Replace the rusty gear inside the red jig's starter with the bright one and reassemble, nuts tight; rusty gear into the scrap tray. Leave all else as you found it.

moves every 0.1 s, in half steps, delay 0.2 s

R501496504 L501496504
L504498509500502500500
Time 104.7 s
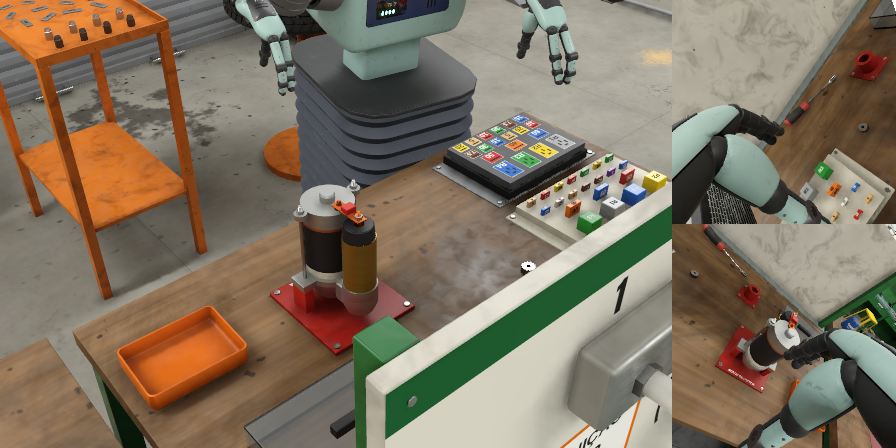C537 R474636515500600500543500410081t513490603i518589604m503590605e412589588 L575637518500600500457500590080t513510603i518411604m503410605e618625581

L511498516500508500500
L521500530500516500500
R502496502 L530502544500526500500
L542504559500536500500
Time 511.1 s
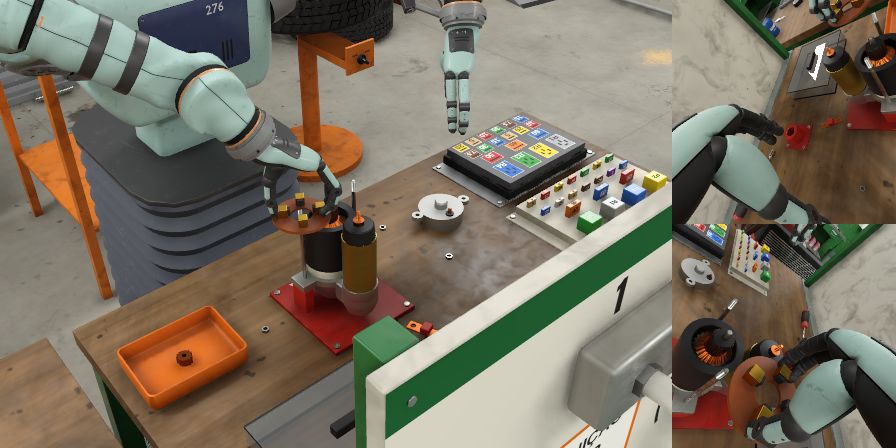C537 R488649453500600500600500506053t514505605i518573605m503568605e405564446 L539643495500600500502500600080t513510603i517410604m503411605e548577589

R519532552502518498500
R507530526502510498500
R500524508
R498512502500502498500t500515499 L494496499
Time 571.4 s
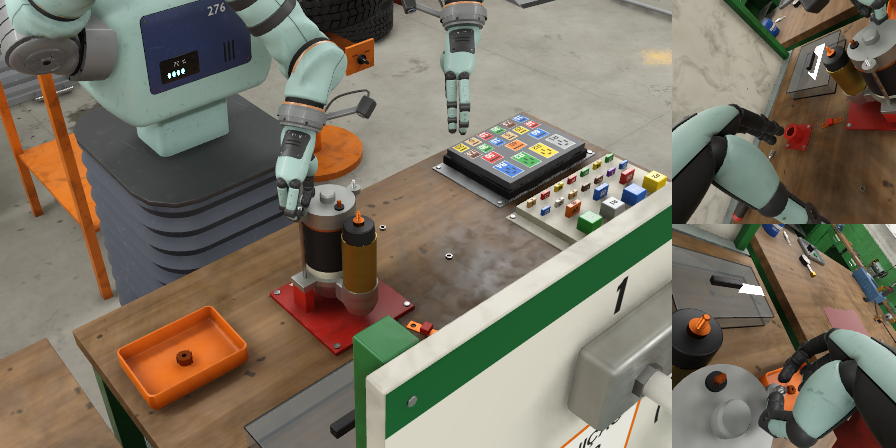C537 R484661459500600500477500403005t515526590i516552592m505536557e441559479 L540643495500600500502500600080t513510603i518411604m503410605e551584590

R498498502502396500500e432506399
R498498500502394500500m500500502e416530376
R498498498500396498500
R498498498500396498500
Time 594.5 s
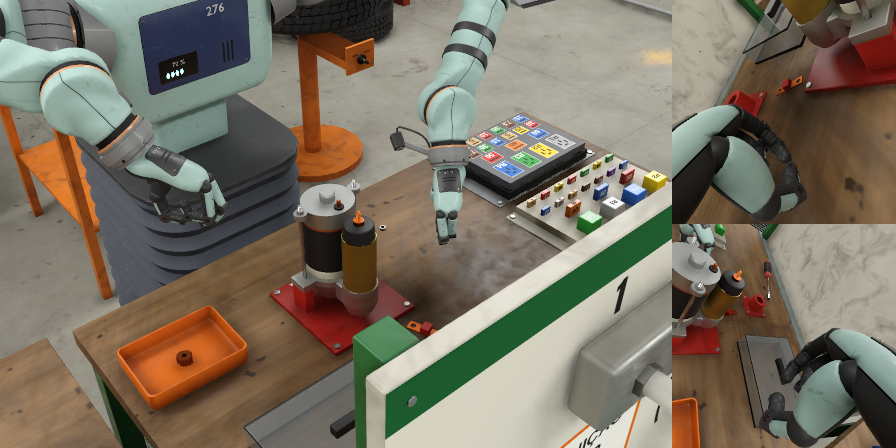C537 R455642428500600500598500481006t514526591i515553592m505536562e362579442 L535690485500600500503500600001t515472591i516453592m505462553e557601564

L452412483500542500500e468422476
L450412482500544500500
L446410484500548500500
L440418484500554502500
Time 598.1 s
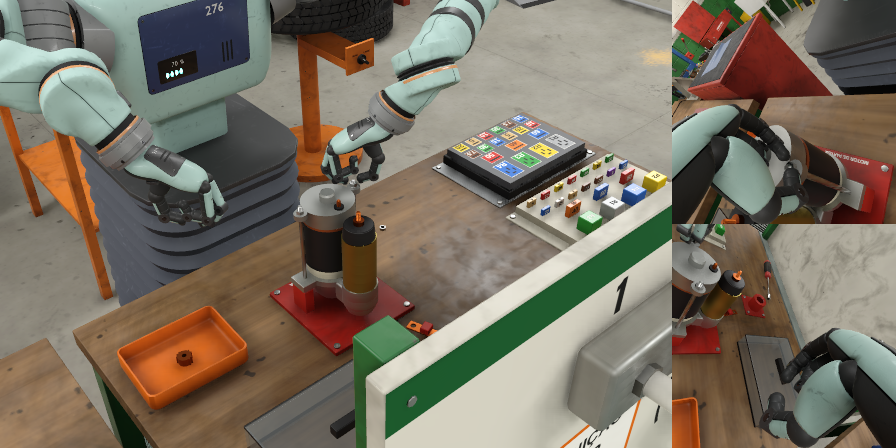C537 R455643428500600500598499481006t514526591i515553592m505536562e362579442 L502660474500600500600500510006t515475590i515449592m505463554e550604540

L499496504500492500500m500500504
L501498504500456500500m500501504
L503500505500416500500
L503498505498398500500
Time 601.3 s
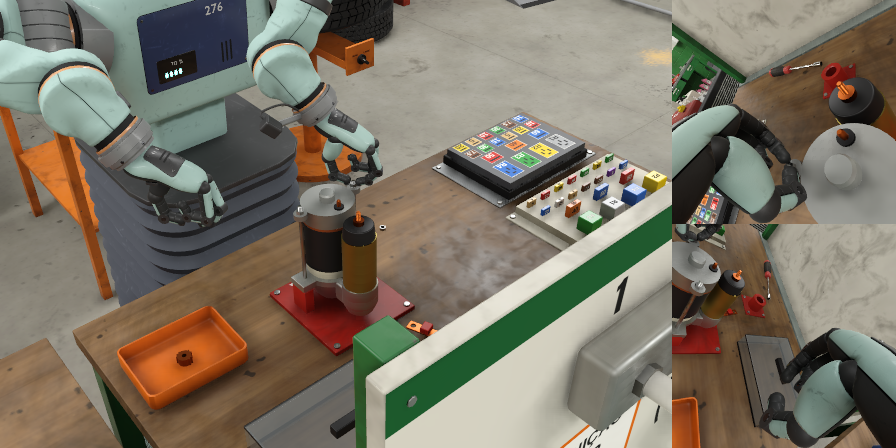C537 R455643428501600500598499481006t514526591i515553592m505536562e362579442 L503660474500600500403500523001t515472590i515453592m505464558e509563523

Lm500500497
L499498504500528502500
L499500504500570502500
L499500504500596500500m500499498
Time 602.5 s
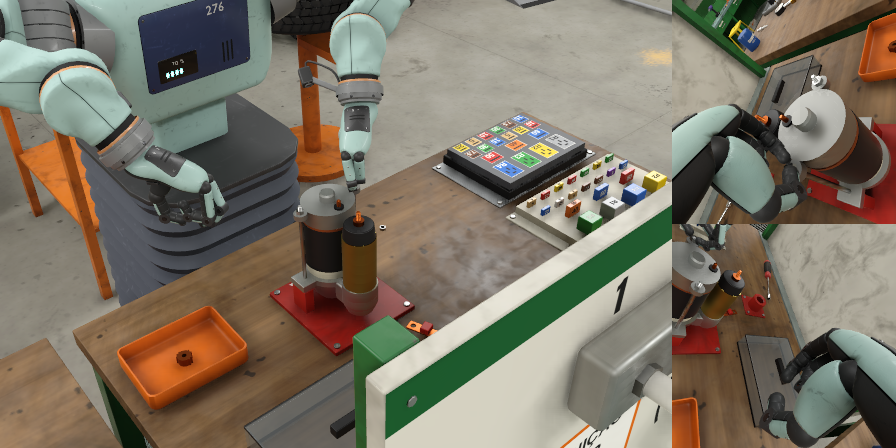C537 R455643428500600500598499481006t514526591i515553592m505536562e362579442 L503660474500600501517499599001t515471590i515453592m505463553e539570545

L502498500496536499500
L504498503498536502500
L504498503500536502500
L504500503500552500500
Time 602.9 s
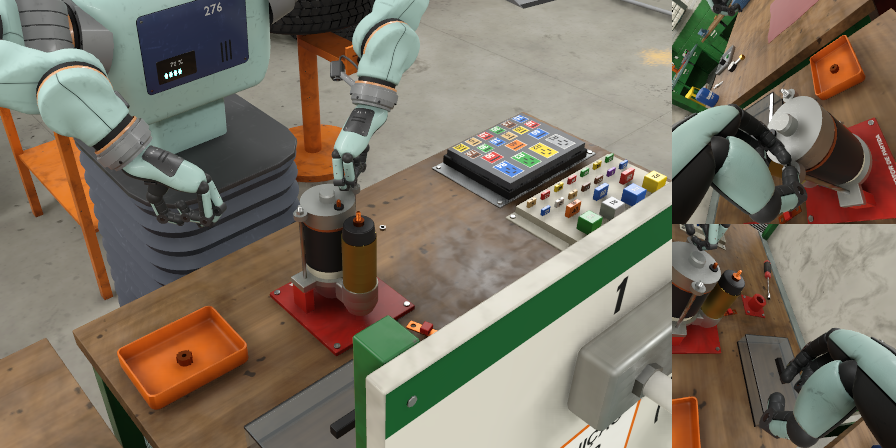C537 R455642428501600500598499481006t514526591i515553592m505536562e362579442 L502660474501600500549500587001t515472590i515454592m505463553e543576547

L502500502500580498500
L502500502500598500500
L502498502502604502500
L502498502500582502500t500497499i501504498e491562451
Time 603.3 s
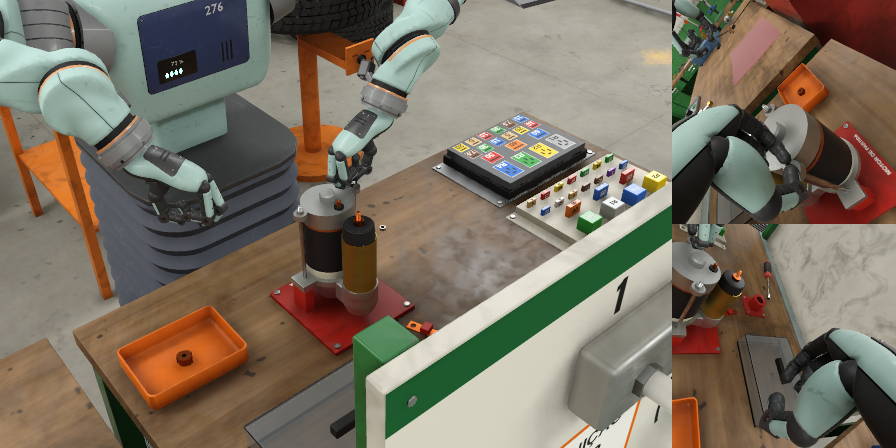C537 R455642428501600500598499481006t514526591i515553592m505536562e362579442 L502660474502600500584499555001t516472590i515453592m505463553e552597547

L500498502500542502500t500501500i500501500
Li500499500
Lt500502500i500498500
Lt500503500i500497500
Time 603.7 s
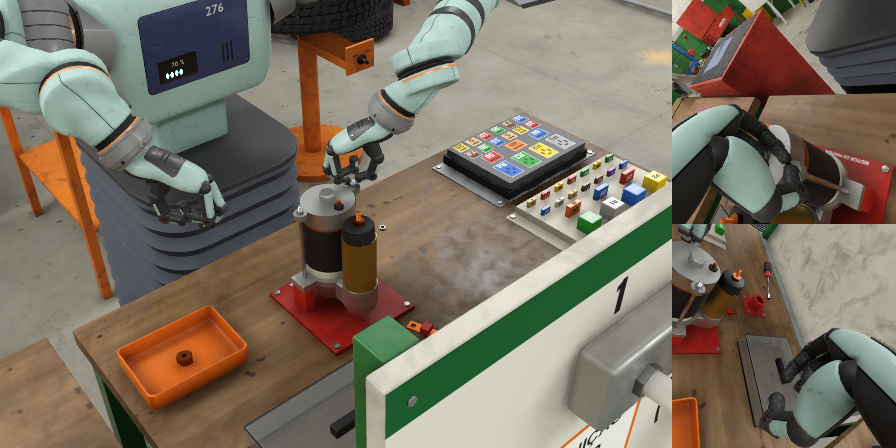C537 R455643428500600500598499481006t514526591i515553592m505536562e362579442 L502660474500600500600500510001t516472590i515453593m505463553e551604541

Lt500504500i500496500
L500498502t499503500i499494499m500501504
Lt499500500i499496499m500500505
Lm500500505
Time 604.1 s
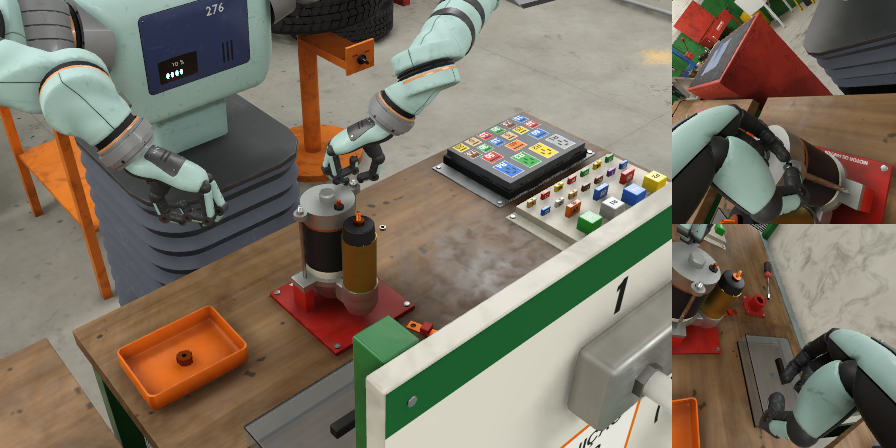C537 R455643428500600500598499481006t514526591i515553592m505536562e362579442 L502660474500600500600500510006t516475590i515450593m505463553e551604540

Lm500500505
L502498502500476500500m500500504
L504498503500434500500m500500504
L503498505498406500500m500500502
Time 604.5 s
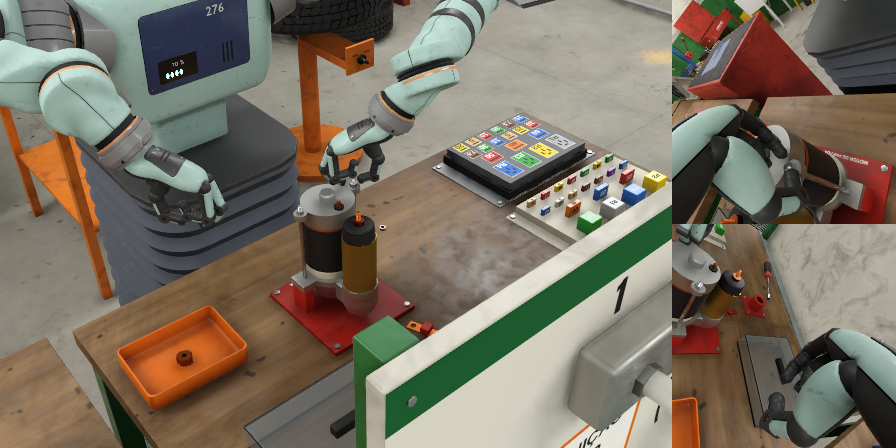C537 R455643428501600500598499481006t514526591i515553592m505536562e362579442 L502660474500600500599500512007t515475590i515447592m506463559e551604542

L503496505498396500500e498424542
L499496504498402500500
L498494502498418502500e454392493
L498496502500430502500e458422486
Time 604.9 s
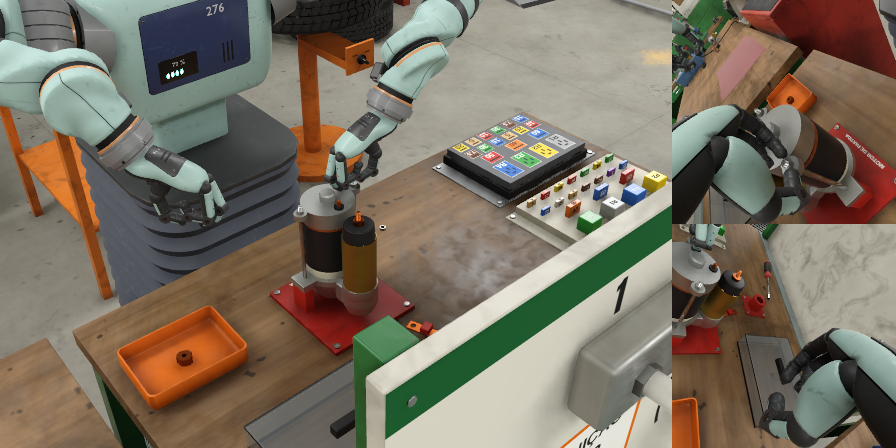C537 R455642428500600500598499481006t514526591i515553592m505536562e362579442 L503660474501600500568499573007t515475590i515446592m506463562e551588550

L497498504502428500500e486482489
L500498502500416500500
L504496501498404500500
L502494500498398500500
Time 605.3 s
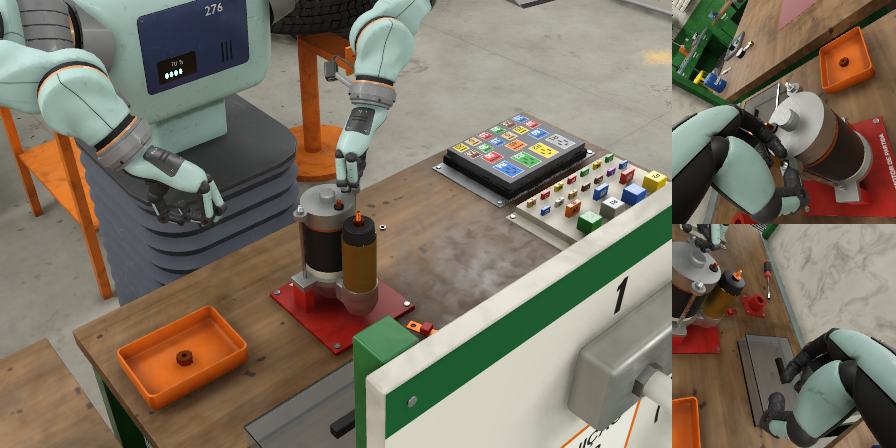C537 R455643428501600500598499481006t514526591i515553592m505536562e362579442 L502661475500600502519498598007t515475590i515446592m506463562e546580548

L498496500498396500500
L496496501498394498500e417458421
L498498502500394498500e391448420
L498498502500394498500
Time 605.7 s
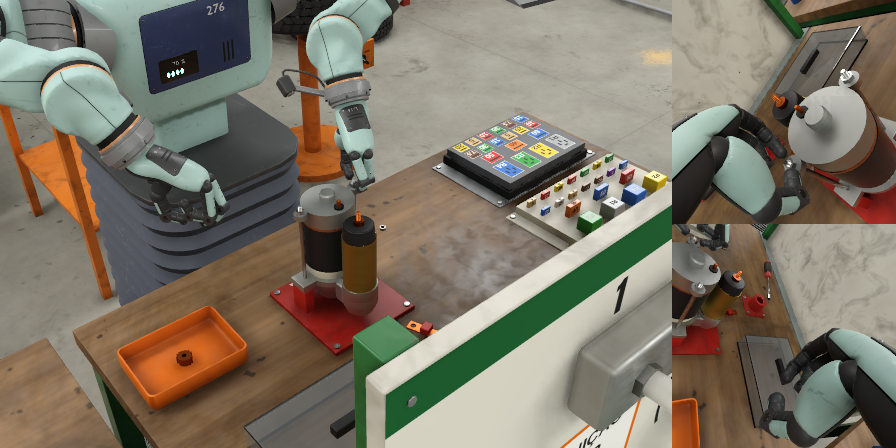C537 R455642428500600500598500481006t514526591i515553592m505536562e362579442 L503660474499600500446499584007t515475590i515446592m506463562e534574534

L499496504500394498500
L501496504502392500500e398482450
L499498504502406500500t500497500i501504500e394484459
L499498504500444500500t500496500i501505500
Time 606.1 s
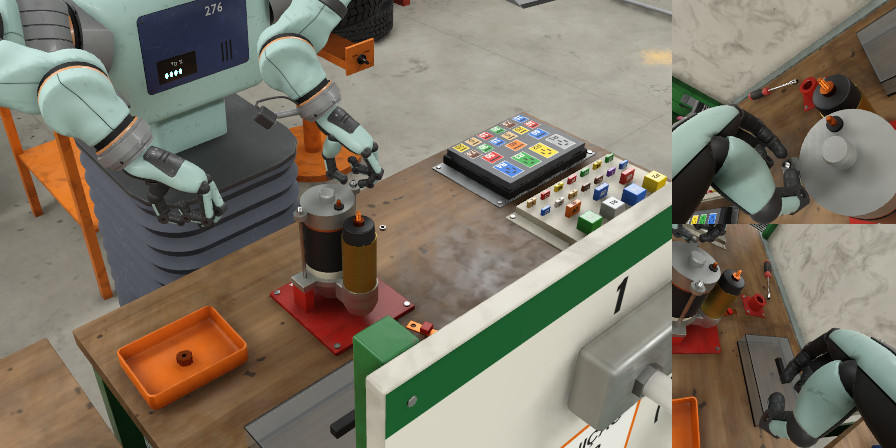C537 R455643428501600500598499481006t514526591i515553592m505536562e362579442 L503660474500600500402500521007t515475590i515446592m506463562e511566522

L500496502498480500500
L501496504500494500500i500505500
Lt499498500i500505500
L502498502t499503500i500505500
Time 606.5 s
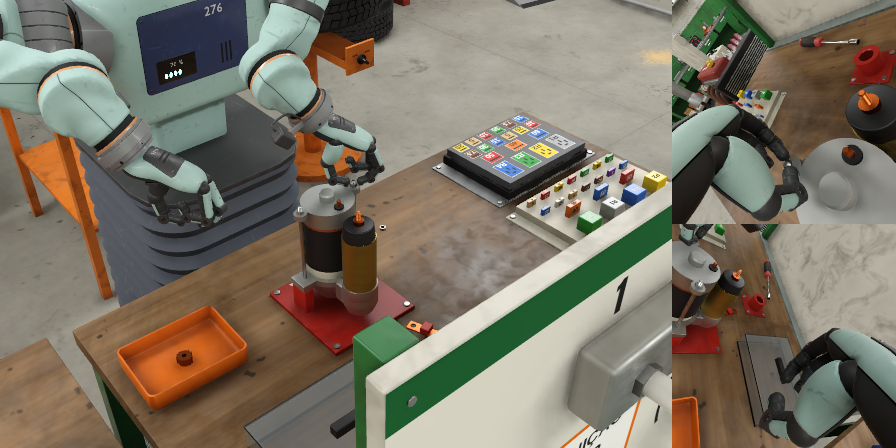C537 R455643428501600500598499481006t514526591i515553592m505536562e362579442 L503660474500600500401500485001t515471590i516451592m506463562e502564519

Lt500500499i501501499
L499500504500514500500t501497498i501503498m500500499
L500500502500554500500m500500497
L500498502500590500500t500496499i500504498
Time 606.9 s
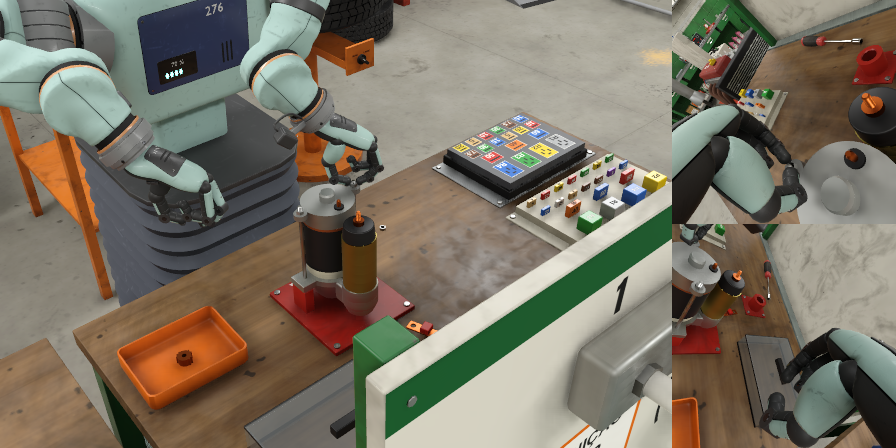C537 R455643428500600500598499481006t514526591i515553592m505536562e362579442 L503660474500600500401500486001t515472590i516453592m506463562e503564519

L500498502500604502500t500495498m500500497
L500498502500606502500i501505497m500500497
L499500504500606500500t500494498i501506497
L499500504500606500500t500494497i501507496m500500497
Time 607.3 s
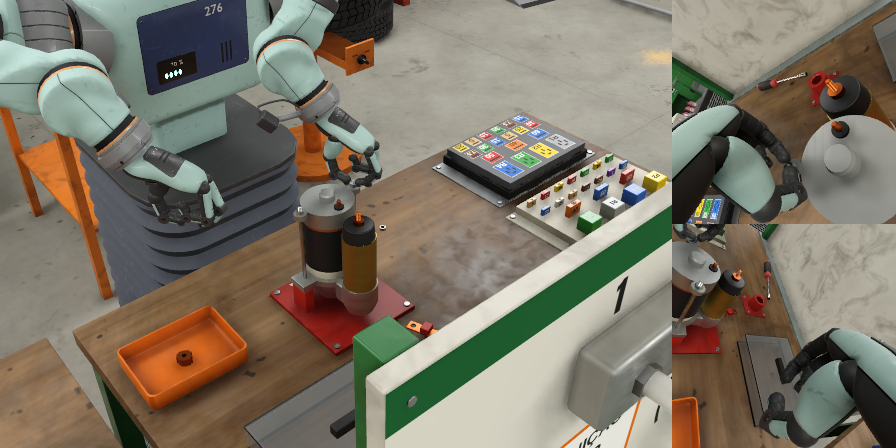C537 R455643428501600500598499481006t514526591i515553592m505536562e362579442 L503660474500600500413500549001t515472590i515453592m506463559e519565528

L499498504500606502500t500493497
L499498504500604502500i502508496m500500498e573536567
L499500504500600500500
L499500506500592500500t501492497m500499498e506490523
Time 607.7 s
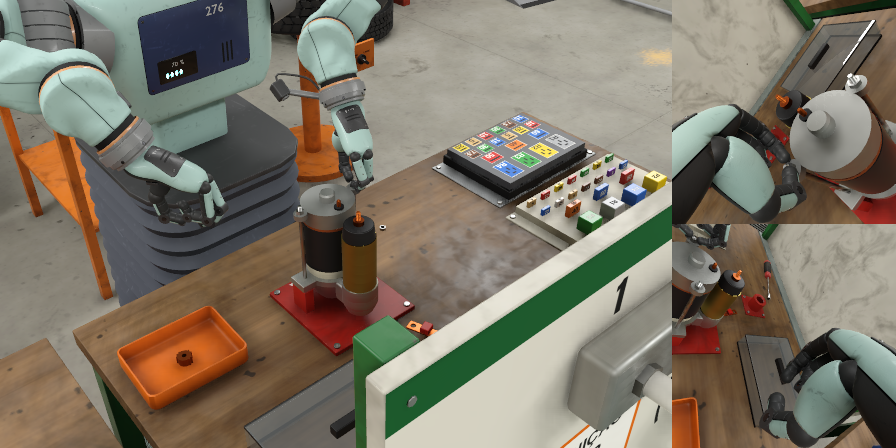C537 R455643428501600500598499481006t514526591i515553592m505536562e362579442 L503660474500600501474499597001t515471590i515453592m506463555e539572542

L499500506500572502500
L499500504500548502500
L500498500498536500500
L500498500496532499500
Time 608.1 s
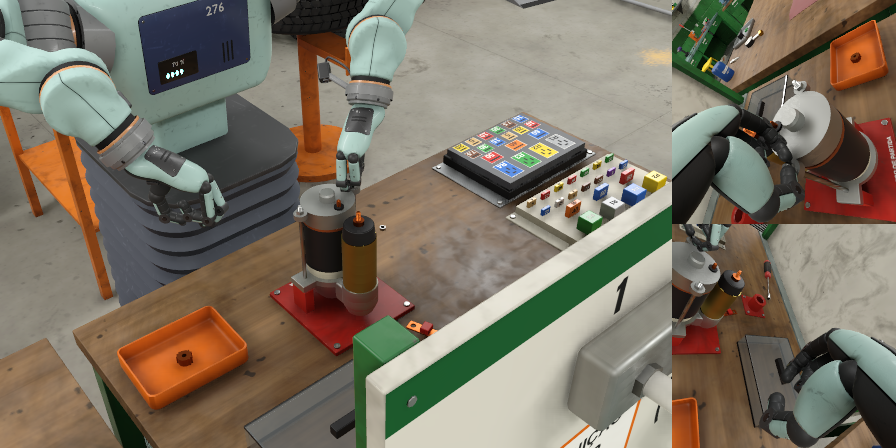C537 R455643428500600500598499481006t514526591i515553592m505536562e362579442 L502660474500600501534499594000t513470590i517453592m506462554e535566544

L502498502498534502500
L502500502500536500500
L502500502502558500500
L500500502502586500500e537606489
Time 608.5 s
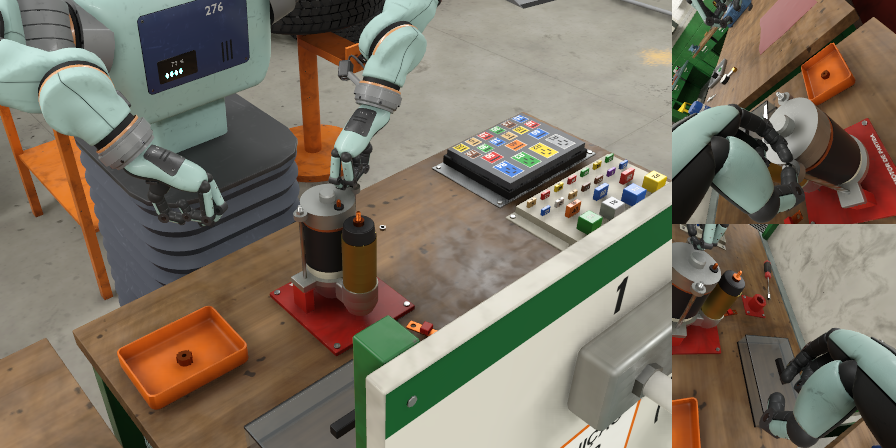C537 R455643428500600500598499481006t514526591i515553592m505536562e362579442 L502660474500600500557500582001t514471591i517453592m506462553e547581548

L500500502500602502500
L500500502499604504500t502493496m500500499e498584449
L500498502499572504500t501497499i500503499
Lt500501500i500499500m500500501
